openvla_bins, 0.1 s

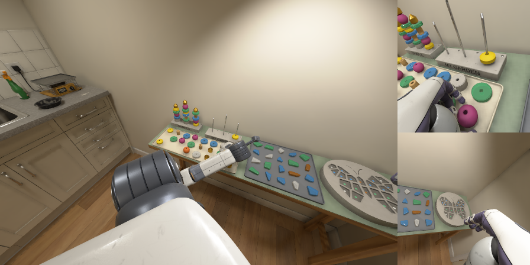R 365 54 225, 0 77 64, 89 -29 35, 96, tips 15 -12 123, 21 106 124, 4 106 125, -13 107 122, -28 104 102. L 188 130 749, 29 63 72, 44 58 -69, 32, tips 15 -14 124, 15 -79 126, 6 -43 74, -10 -40 66, -22 -39 60. Base. Head 63 40. Camera 609, 0 -77 -64

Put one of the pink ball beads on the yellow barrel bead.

128 128 128 128 128 128 255 128 128 128 128 128 128 128 128 128 128 128 128 128 128 128 128 128 128 128 128 128 85 128 128 128 128 128 128 128 128 128 128 128 128 128 128 128 128 128 128 128 128
